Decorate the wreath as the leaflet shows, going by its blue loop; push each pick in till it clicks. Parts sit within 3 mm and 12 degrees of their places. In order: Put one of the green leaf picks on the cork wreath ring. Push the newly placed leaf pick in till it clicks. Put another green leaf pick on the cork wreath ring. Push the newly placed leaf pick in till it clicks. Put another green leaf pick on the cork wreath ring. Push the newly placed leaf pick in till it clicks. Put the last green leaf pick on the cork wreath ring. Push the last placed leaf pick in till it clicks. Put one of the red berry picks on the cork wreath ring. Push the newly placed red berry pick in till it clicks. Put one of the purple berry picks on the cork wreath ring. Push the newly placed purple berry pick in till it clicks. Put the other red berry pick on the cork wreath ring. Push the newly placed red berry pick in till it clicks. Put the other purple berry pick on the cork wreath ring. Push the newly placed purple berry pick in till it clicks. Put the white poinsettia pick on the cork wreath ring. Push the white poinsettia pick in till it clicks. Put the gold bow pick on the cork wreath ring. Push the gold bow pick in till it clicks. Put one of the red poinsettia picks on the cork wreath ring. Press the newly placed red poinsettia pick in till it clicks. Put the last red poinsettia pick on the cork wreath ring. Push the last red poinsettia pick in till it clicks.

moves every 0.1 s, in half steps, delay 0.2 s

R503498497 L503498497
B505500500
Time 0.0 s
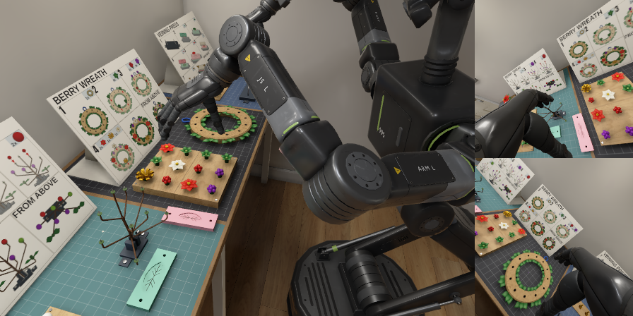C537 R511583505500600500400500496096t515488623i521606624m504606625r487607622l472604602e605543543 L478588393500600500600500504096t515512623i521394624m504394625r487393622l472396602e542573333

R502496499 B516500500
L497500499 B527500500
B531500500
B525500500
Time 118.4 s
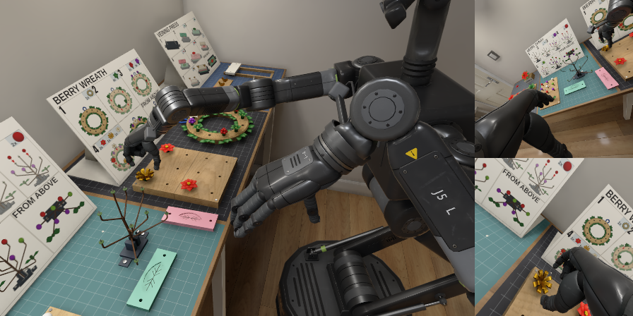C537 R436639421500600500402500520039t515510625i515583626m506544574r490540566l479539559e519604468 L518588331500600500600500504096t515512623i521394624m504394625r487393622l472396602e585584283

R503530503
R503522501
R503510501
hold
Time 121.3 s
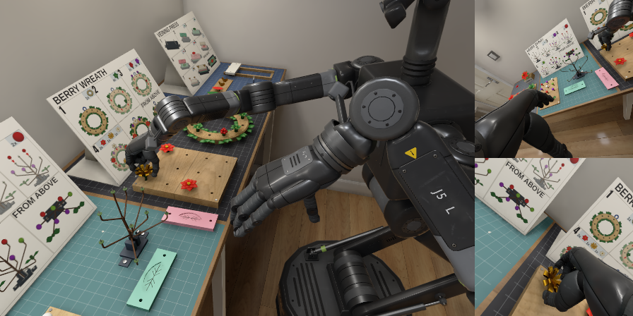C537 R436639421500600500402500520025t515518624i514572625m507544570r491540562l478540556e519604470 L518588331500600500600500504096t515512623i521394624m504394625r487393622l472396602e585584283

R562462569499502498500
R570480579
R573494580499502498500e523526596
R576500581e529522594
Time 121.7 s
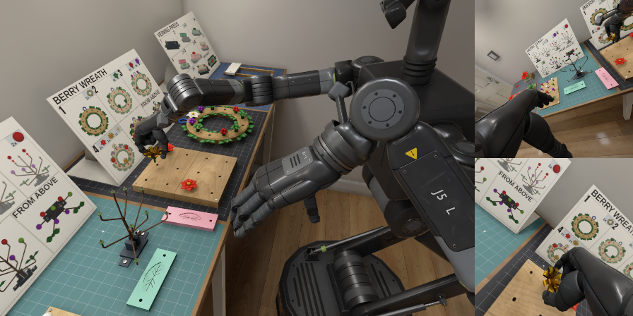C537 R446629432500600500402500521025t515518624i514572625m507544568r490541561l478541555e521607487 L518588331500600500600500504096t515512623i521394624m504394625r487393622l472396602e585584283

R576500581502504499500e534522590
R576500581e538520586
R574500582499502498500
R574498582499502498500
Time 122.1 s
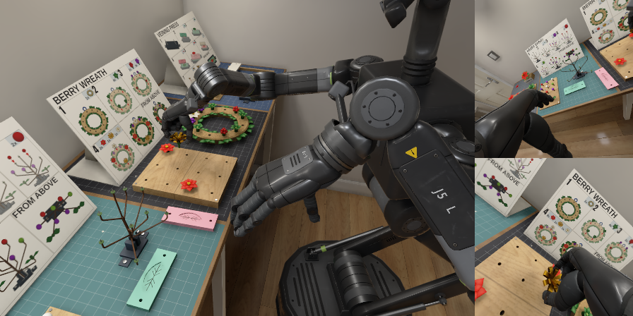C537 R462629449499600500403499523025t515518624i514572625m507544568r490541561l478541555e528612507 L518588331500600500600500504096t515512623i521394624m504394625r487393622l472396602e585584283

R576502581
R573500580501502497500
R573500580499504498500
R575500579
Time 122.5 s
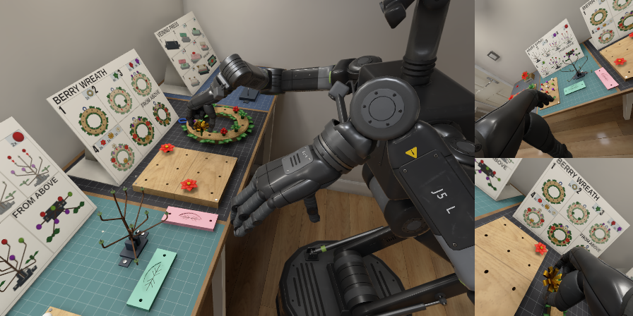C537 R478629466499600500403499524025t515518624i514572625m507544568r490541561l478541555e540614524 L518588331500600500600500504096t515512623i521394624m504394625r487393622l472396602e585584283

R572500578499502498500e580480577
R573500580
R572500578501502497500
R571504574
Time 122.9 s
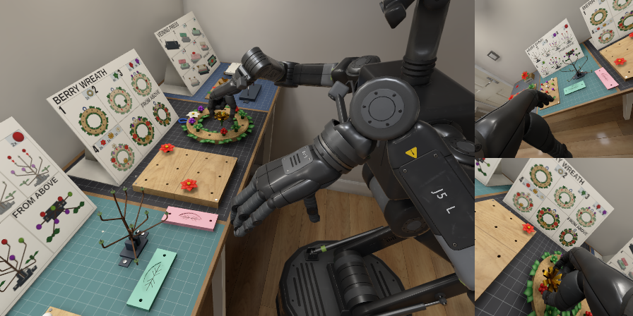C537 R493630483499600500403499526025t515518624i514572625m507544568r490541561l478541555e558611542 L518588331500600500600500504096t515512623i521394624m504394625r487393622l472396602e585585283

R559508562500502500500
R543514545
R524514525
R510508509
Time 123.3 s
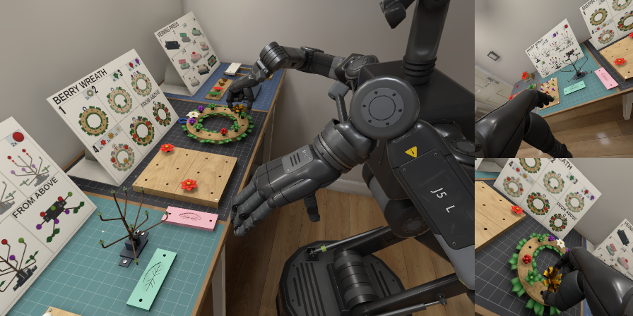C537 R507631498499600500404499527025t515518624i514572625m507544568r490541561l478541555e580600553 L518588331500600500600500504096t515512623i521394624m504394625r487393622l472396602e585584283

hold
hold
hold
hold
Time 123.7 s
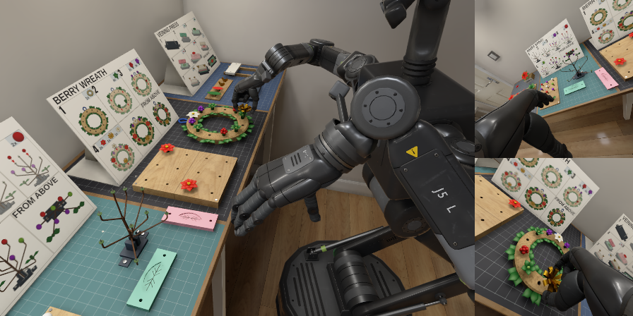C537 R509633500500600500404500527025t515518624i514572625m507544568r490541561l478541555e582598554 L518588331500600500600500504096t515512623i521394624m504394625r487393622l472396602e585584283

hold
R498500501
hold
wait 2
R498512501t499504500i501496500r500500499
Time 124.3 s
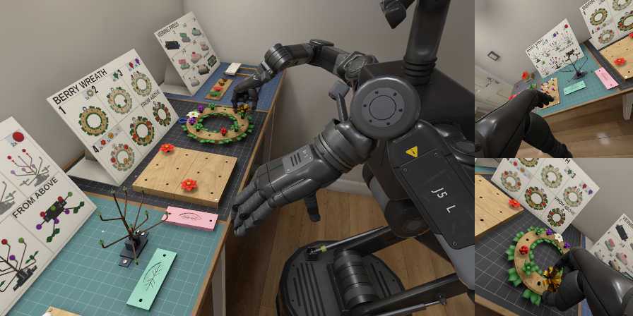C537 R508633500500600500404500527025t515518624i514572625m507544568r490541561l478541555e582598554 L518588331500600500600500504096t515512623i521394624m504394625r487393622l472396602e585584283

R498526501t499503500i501497500
R498532501m500500501r500500501l501499501
R500530500t500503500i500498500m500500502
R500526500t501502500r500500502l501499502
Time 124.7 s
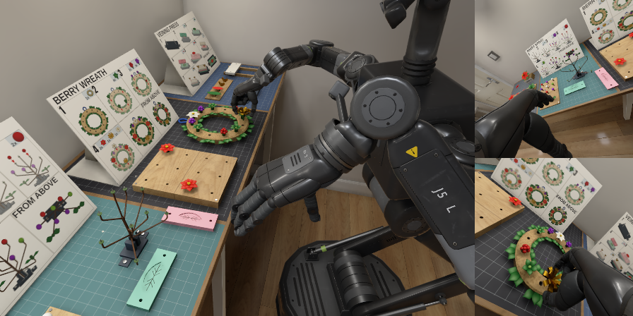C537 R508638500500600500404500527026t514517625i515572625m507544568r490541560l478540555e583599554 L518588331500600500600500504096t515512623i521394624m504394625r487393622l472396602e585584283

R502520499m500500502
R500518500r500500501
R500518500r500500501l500500501
R500510500t500503500i500497500m500500501
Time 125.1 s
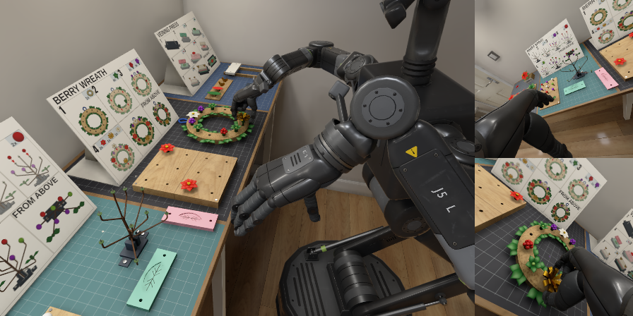C537 R508643500500600500404500527025t515517625i515572626m507543570r490541562l479539556e583600554 L518588331500600500600500504096t515512623i521394624m504394625r487393622l472396602e585584283

Rr500500501
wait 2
Rt500502500i500498500
Rt500501500i500499500
Rt500499500i500501500
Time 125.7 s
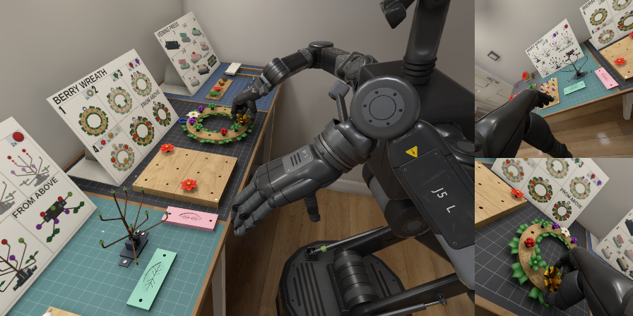C537 R508644500500600500404500527024t515518625i515572626m507543571r490541564l478539557e583600554 L518588331500600500600500504096t515512623i521394624m504394625r487393622l472396602e585584283

Ri500501500
Rt500498500i500502500
Rt500497500i500503500
Rt500494500i500507500
Rt500492500i500510500m500500502r500500501l500500501
Rt500495499i500508499r500500502l500500502
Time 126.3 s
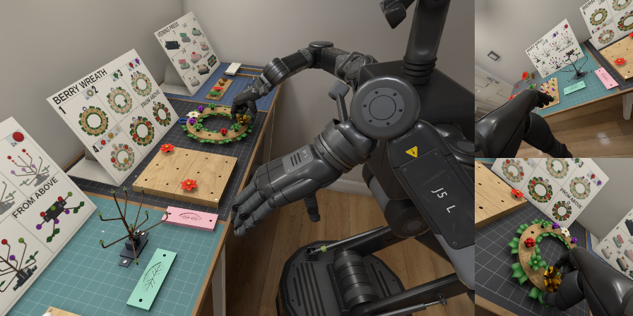C537 R508644500500600500404500527030t514514625i515576626m507543571r490541564l478539557e583600554 L518588331500600500600500504096t515512623i521394624m504394625r487393622l472396602e585584283

Rm500500502
R502496499t501500500
R502484499
R498470501m500500501
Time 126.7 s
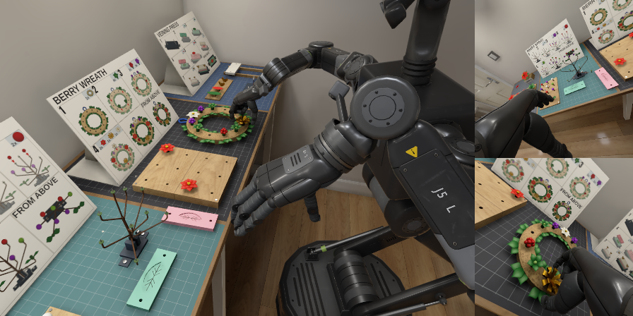C537 R508644500500600500404500527039t514510624i515584625m507543573r490541566l478539559e583600554 L518588331500600500600500504096t515512623i521394624m504394625r487393622l472396602e585584283

R490466502t500501500i500499500
R481470506
R469482509
R459494511
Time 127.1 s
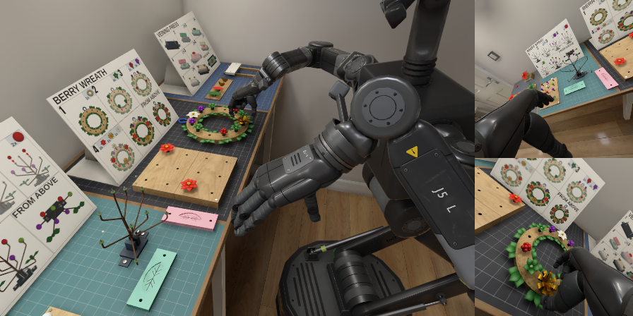C537 R506638500500600500404500527038t515510625i515583625m507543574r490541566l478539559e581600554 L518588331500600500600500504096t515512623i521394624m504394625r487393622l472396602e585584283

R467510510
R481524506
R493526503
R500526500
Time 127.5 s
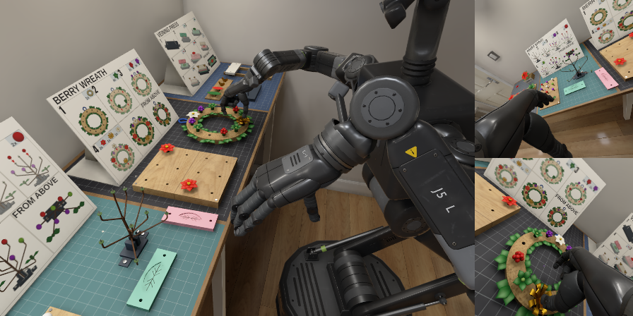C537 R499641502500600500404500527038t515511624i515583625m507543574r490541566l478539559e578604552 L518588331500600500600500504096t515512623i521394624m504394625r487393622l472396602e585584283

R502532499
R503542501
R503542503
R503542503
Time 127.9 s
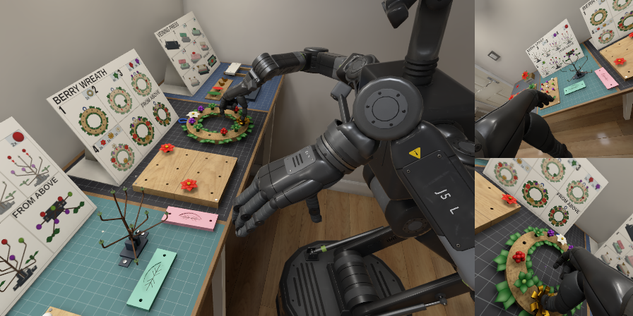C537 R499641502500600499404500527038t514510624i515583625m507543574r490541566l478539559e578605552 L519588330500600500600500504096t515512623i521394624m504394625r487393622l472396602e585584283

Rt502499501
hold
R503536503t502503501i500497500
R505518502
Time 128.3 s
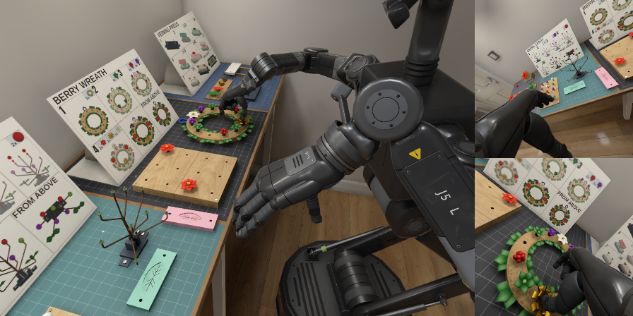C537 R499642502501600499404502527038t514510623i515583625m507543574r490541566l478539559e577605552 L518588331500600500600500504096t515512623i521394624m504394625r487393622l472396602e585584283

R503494501t502508501i501492500m500500498r500500499l501500499
R496466484502498506500t501512500i501489499m500500497r500500497l501500497
R488442462502494506500m500500497e455508482
R479450431502490504500t500498500i500503500m500500502r500500502l500500501
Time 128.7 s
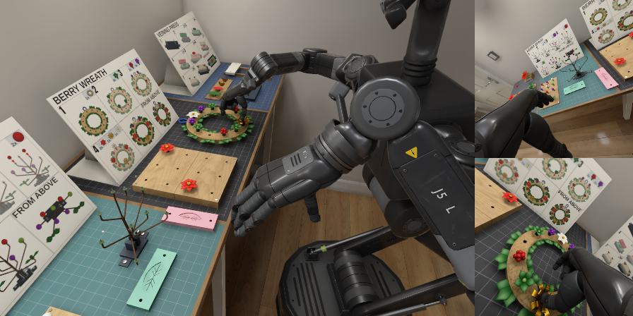C537 R498639501502600499404502527027t515517624i515575625m507543573r490541565l479539558e575606551 L518588331500600500600500504096t515512623i521394624m504394625r487393622l472396602e585585283

R470474408501486502500r500500502l500500502
R465492397501484502500r500500502
R464498394500482500500r500500501l500500501
R465500397500482500500
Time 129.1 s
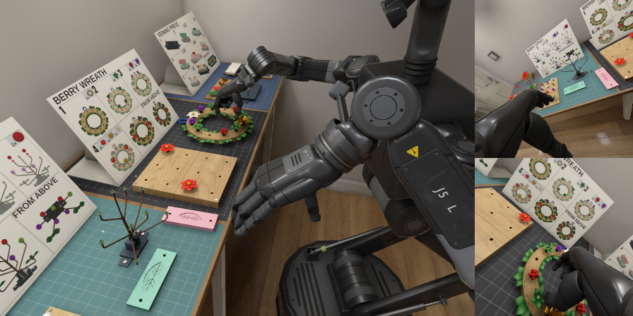C537 R492632483500600500401500517029t515516624i515578625m507543574r490541565l479539559e557613540 L518588331500600500600500504096t515512623i521394624m504394625r487393622l472396602e585584283

R467498397500482500500
R468498398499484503500e435508428
R467498397499484503500e438502426
R467498397498484501500
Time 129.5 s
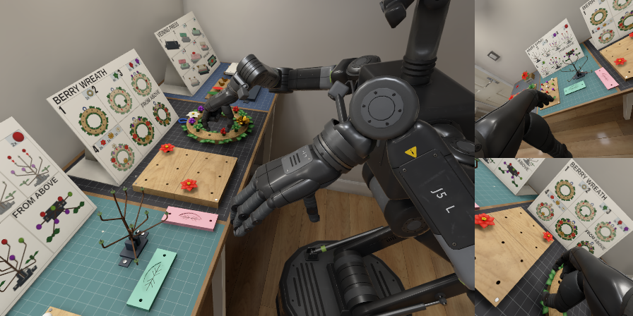C537 R485632460500600500400500504030t515515624i515578625m507543575r490540566l478539559e541617524 L518588331500600500600500504096t515512623i521394624m504394625r487393622l472396602e585584283

R468498398500484500500
R466498399500482500500
R466498399498482501500
R469502402499484503500
